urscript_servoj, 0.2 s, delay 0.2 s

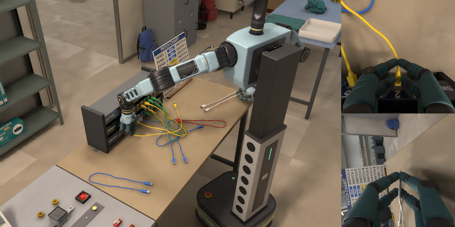R joints -4 57 -83 105 -76 -72 -51, 282 -241 37, 93 2 -36, -36 -1 -93, 0, tips 19 -3 131, 19 8 132, -19 5 131, -19 -4 131. L joints 59 83 -98 79 94 -52 -76, 351 551 68, -1 0 -100, -32 95 0, 0, tips 19 6 131, 19 -8 132, -19 -11 130, -19 11 131. Torso joints 826. Base. Camera -888 1260 1219, 63 -50 -59, -62 -78 0
servoj([-0.0764, 0.9965, -1.4563, 1.8316, -1.3286, -1.2508, -0.8856]) # right
rq_move(255) # right
set_thumb([0.019, -0.003, 0.131]) # right
set_index([0.019, 0.008, 0.132]) # right
set_middle([-0.019, 0.005, 0.131]) # right
set_ring([-0.019, -0.004, 0.131]) # right
servoj([1.0242, 1.4423, -1.7128, 1.3784, 1.6427, -0.9005, -1.3244]) # left
rq_move(255) # left
set_thumb([0.019, 0.006, 0.131]) # left
set_index([0.019, -0.008, 0.132]) # left
set_middle([-0.019, -0.011, 0.130]) # left
set_ring([-0.019, 0.011, 0.131]) # left
set_torso([0.826])
set_base([0.000, 0.000, 0.0000])

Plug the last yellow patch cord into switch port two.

servoj([-0.0763, 0.9974, -1.4559, 1.8327, -1.3279, -1.2505, -0.8863]) # right
set_thumb([0.019, 0.029, 0.107]) # right
set_index([0.019, -0.037, 0.092]) # right
set_middle([-0.019, -0.037, 0.093]) # right
set_ring([-0.019, 0.037, 0.093]) # right
servoj([1.0231, 1.4439, -1.7075, 1.3786, 1.6417, -0.8900, -1.3248]) # left
set_thumb([0.019, -0.026, 0.108]) # left
set_index([0.019, 0.037, 0.092]) # left
set_middle([-0.019, 0.031, 0.096]) # left
set_ring([-0.019, -0.032, 0.095]) # left
set_base([0.000, 0.000, -0.0004])
